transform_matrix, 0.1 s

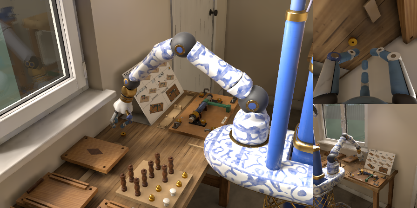R 676 52 67, 36 10 -93, 87 34 37, 30, tips 0 -24 146, 20 12 146, -19 11 146. Base. Camera -146 1140 893, 43 -77 -47, -89 -46 -5
matrix: -0.349 0.866 0.357 0.676 0.936 0.336 0.100 0.052 -0.033 0.370 -0.929 0.067; gripper: 0.030; thumb: 0.000 -0.024 0.146; index: 0.020 0.012 0.146; middle: -0.019 0.011 0.146
base: 0.000 0.000 0.000

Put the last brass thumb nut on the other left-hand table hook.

matrix: -0.174 0.970 0.171 0.664 0.985 0.169 0.043 0.049 0.013 0.176 -0.984 0.068; gripper: 0.024; thumb: 0.000 -0.025 0.147; index: 0.021 0.013 0.147; middle: -0.021 0.012 0.147
